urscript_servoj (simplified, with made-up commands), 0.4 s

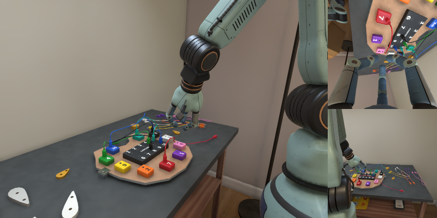R joints -26 -6 140 -53 40 82, 313 36 926, 32 -33 -89, 90 -17 39, 21, tips 0 -18 147, 16 9 146, -16 9 146. Torso joints 189. Base. Camera 34 569 1143, 53 -80 -27, -83 -56 3
servoj([-0.4531, -0.1110, 2.4491, -0.9248, 0.6910, 1.4301])
rq_move(218)
set_thumb([0.000, -0.018, 0.147])
set_index([0.016, 0.009, 0.146])
set_middle([-0.016, 0.009, 0.146])
set_torso([0.189])
set_base([0.000, 0.000, 0.0000])

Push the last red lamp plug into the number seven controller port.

servoj([-0.2272, -0.1369, 2.3940, -0.6976, 0.6993, 0.7390])
rq_move(217)
set_thumb([0.000, -0.018, 0.146])
set_index([0.016, 0.010, 0.146])
